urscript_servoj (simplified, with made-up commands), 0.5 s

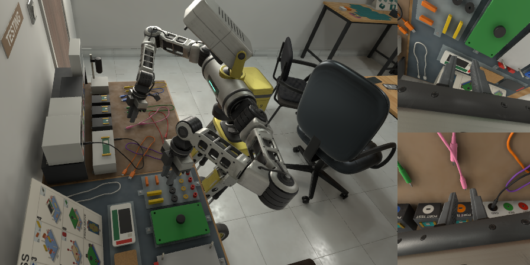R joints 89 48 -103 123 -115 71 -114, 414 -144 62, 31 8 -95, -25 97 0, 24. L joints 117 78 -104 134 -91 90 -111, 354 299 185, 25 7 -97, -25 97 0, 26. Torso joints 371. Base. Camera 523 797 902, -32 -65 -69, -94 30 15
right: servoj([1.5589, 0.8377, -1.7896, 2.1523, -2.0012, 1.2411, -1.9844])
right: rq_move(200)
left: servoj([2.0439, 1.3672, -1.8135, 2.3318, -1.5960, 1.5733, -1.9333])
left: rq_move(194)
set_torso([0.371])
set_base([0.000, 0.000, 0.0000])

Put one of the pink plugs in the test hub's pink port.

right: servoj([1.5083, 0.7915, -1.8115, 2.0655, -2.0014, 1.2114, -2.0190])
set_base([0.000, 0.000, 0.0001])
